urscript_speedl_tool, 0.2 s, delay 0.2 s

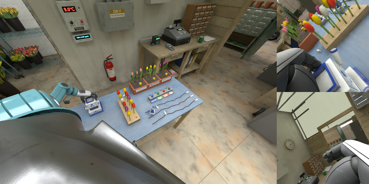R 361 -77 179, -33 22 92, 88 -28 38, 96, tips 15 -12 123, 21 106 124, 4 106 125. L -409 639 466, -2 100 5, -89 0 -46, 75, tips 14 -2 125, 21 -92 127, 4 -91 125. Base. Head 34 49. Camera 777, 0 75 66, 100 0 0

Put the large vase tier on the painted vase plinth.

speedl(in_tool([0.000, 0.000, 0.000, 0.00, 0.00, 0.00]), a=5) # right
rq_move(0) # right
set_thumb([0.000, 0.000, 0.000]) # right
set_index([0.000, 0.000, 0.000]) # right
set_middle([0.000, 0.000, 0.000]) # right
speedl(in_tool([0.003, 0.001, 0.047, -0.01, 0.00, -0.04]), a=5) # left
rq_move(95) # left
set_thumb([0.000, 0.000, 0.000]) # left
set_index([0.000, 0.000, 0.000]) # left
set_middle([0.000, 0.000, 0.000]) # left
set_base([0.000, 0.000, 0.00])
set_head([0.00, 0.00])
